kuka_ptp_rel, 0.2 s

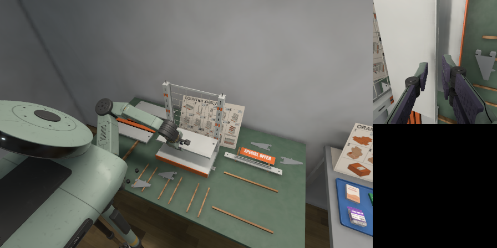R joints -41 109 69 136 85 93 -8, 580 -166 956, 40 -1 -92, -92 -1 -40, 22. Torso joints 617. Base. Camera -10 -497 1796, 64 31 -70, 42 -91 -2

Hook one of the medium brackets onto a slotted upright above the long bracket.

PTP_REL {A1 -0.06, A2 0.96, A3 -2.16, A4 -1.52, A5 -2.25, A6 1.15, A7 1.16}
GRIP(57.1)
